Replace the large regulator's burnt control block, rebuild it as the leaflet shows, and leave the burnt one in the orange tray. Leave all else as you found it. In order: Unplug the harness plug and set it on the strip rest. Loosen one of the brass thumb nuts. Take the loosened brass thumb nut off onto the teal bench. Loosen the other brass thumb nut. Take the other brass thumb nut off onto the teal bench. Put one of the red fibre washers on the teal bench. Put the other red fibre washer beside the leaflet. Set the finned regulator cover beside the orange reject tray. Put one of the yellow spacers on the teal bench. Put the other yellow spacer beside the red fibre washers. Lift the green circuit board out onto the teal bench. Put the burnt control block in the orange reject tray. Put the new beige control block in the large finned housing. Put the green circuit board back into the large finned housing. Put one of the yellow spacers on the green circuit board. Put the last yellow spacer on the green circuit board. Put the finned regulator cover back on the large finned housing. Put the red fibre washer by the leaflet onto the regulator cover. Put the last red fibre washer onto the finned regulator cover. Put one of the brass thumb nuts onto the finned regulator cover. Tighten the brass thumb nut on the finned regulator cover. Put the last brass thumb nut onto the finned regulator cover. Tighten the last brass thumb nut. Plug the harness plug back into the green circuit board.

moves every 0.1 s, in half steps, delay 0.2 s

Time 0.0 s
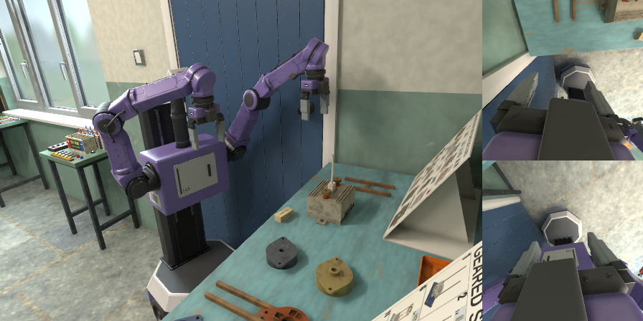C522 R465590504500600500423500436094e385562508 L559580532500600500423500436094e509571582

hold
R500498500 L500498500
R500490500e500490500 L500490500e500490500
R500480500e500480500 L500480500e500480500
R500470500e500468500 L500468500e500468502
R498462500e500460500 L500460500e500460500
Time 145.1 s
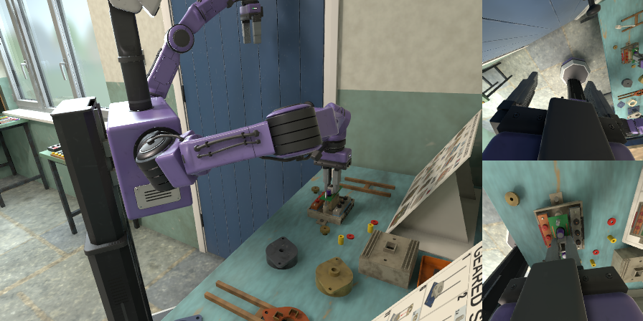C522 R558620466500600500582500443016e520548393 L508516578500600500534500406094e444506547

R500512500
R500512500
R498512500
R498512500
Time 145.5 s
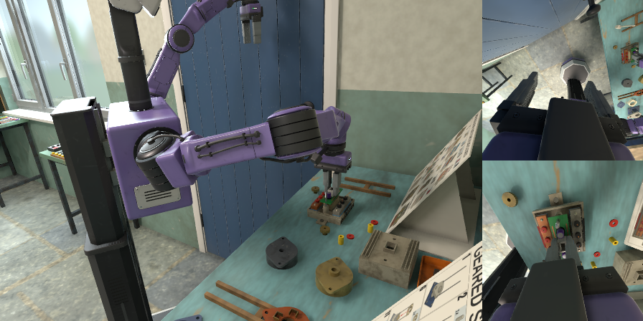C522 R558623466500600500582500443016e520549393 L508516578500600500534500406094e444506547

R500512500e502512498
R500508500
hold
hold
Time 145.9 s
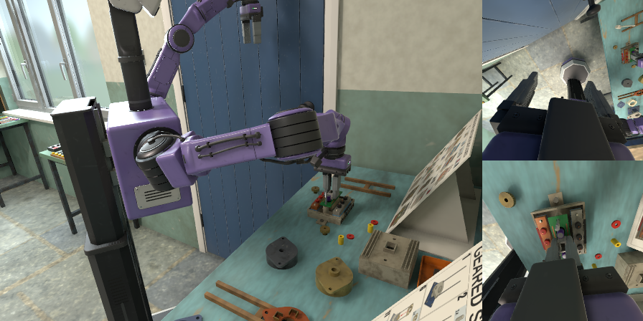C522 R558625466500600500582500443016e520551393 L508516578500600500534500406094e444506547

hold
R500500500500500500515
hold
hold
hold
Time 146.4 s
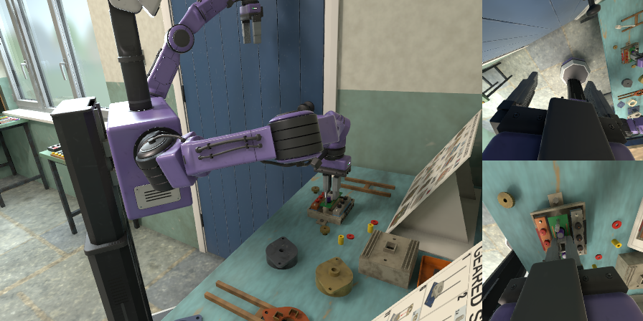C522 R558626466500600500582500443018e521551393 L508516578500600500534500406094e444506547

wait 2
R500472500
R500444498500502500500
R506422491500510500500
R514422478500524500500e486468486
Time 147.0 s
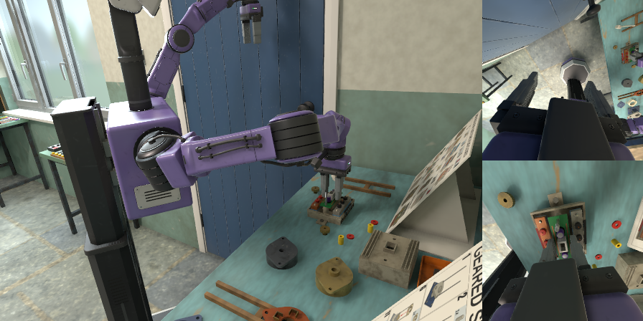C522 R558625466500600500582500443031e520551393 L508516578500600500534500406094e444506547

R527444458500562500500e485474479
R540470437500600500500e484476475
R549492423500622502500e484480473
R553498419500628502500e486486475
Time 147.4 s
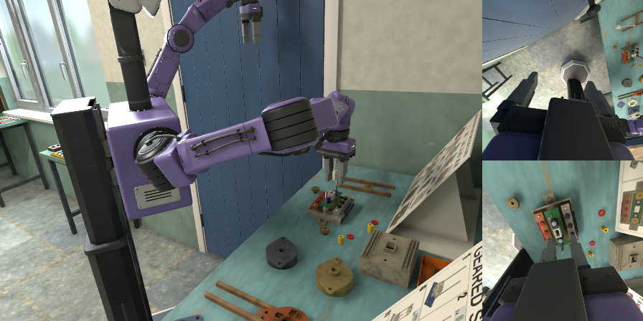C522 R560611462501600500570500429031e518544390 L508516578500600500534500406094e444506547

R551502419500628500500e487488480
R551504421498624500500e488488484
R543520434498604500500e494496489
R532538450500576500500
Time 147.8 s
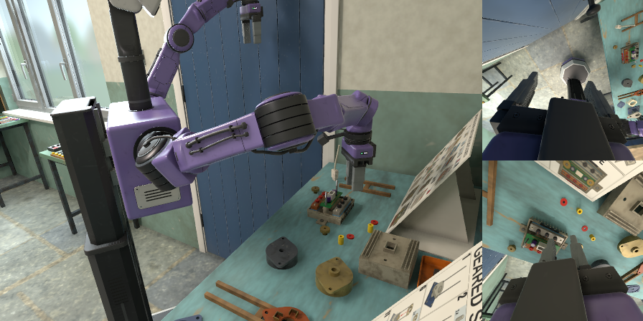C522 R570610447500600500495500400031e515541385 L508516577500600500534500406094e444506547

R519566471500542498500
R508584487
R501582496498504500500
R500562500e510528504
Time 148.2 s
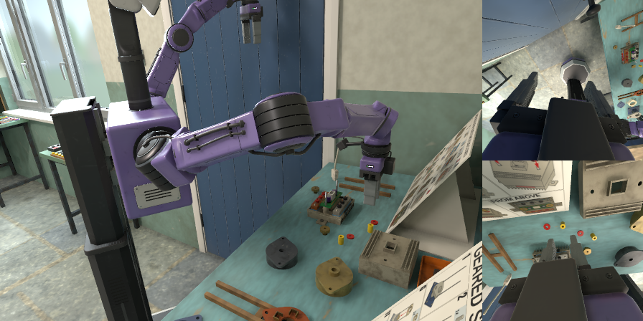C522 R577616437500600500444500417031e515542384 L508516577500600500534500406094e444506547

R500532500e506518501
R500512500
hold
hold
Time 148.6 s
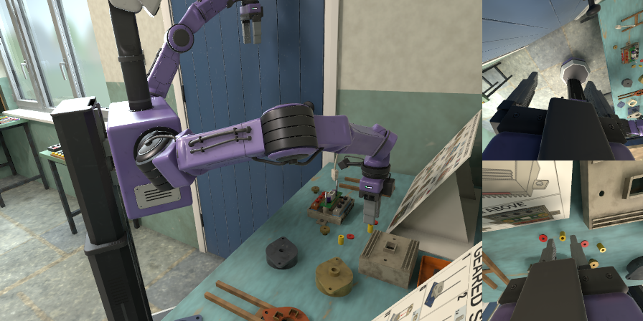C522 R577629436500600499442499418031e517547385 L508516578500600500534500406094e444506547

hold
R500514500
R500530500
R500540500
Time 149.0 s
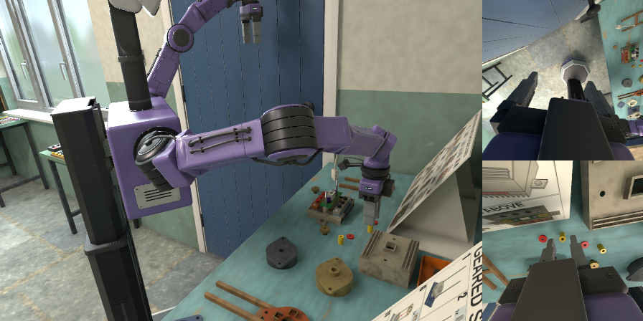C522 R577629436500600499442500418031e517547385 L508516578500600500534500406094e444506547

R500536500
R500522500
R500508500
hold
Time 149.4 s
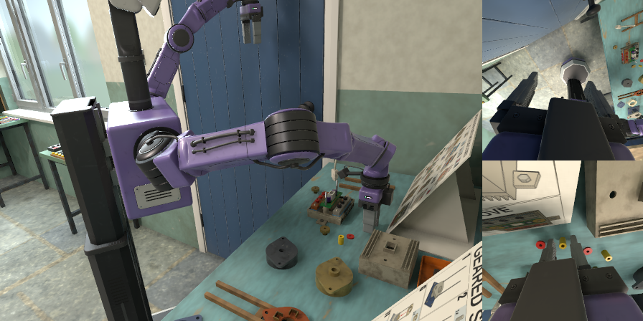C522 R577636436500600499442499418031e518549386 L508516578500600500534500406094e444506547

hold
R500500500502500500470
hold
hold
hold
